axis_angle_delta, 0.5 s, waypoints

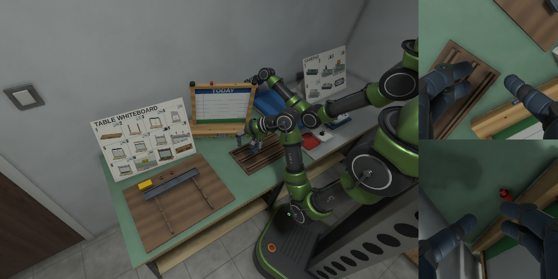R 709 -261 77, 12 53 -84, -94 34 8, 24, tips 0 -21 145, 12 21 146, -12 21 146. L 462 116 194, 24 6 -97, 95 21 24, 34, tips 0 26 146, 12 -25 147, -12 -25 147. Base. Camera 233 686 874, 41 -55 -73, -80 -61 1

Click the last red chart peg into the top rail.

right position: -0.8 3.4 -3.2; rotation: 0.94 0.28 0.21 20.4; gripper: 1.6; thumb: 0.0 0.5 -0.1; index: 0.0 -0.5 -0.1; middle: 0.0 -0.4 -0.1
left position: 0.1 -0.1 0.0; gripper: 3.4; thumb: 0.0 0.0 0.0; index: 0.0 0.0 0.0; middle: 0.0 0.0 0.0
base: 0.0 0.0 0.0
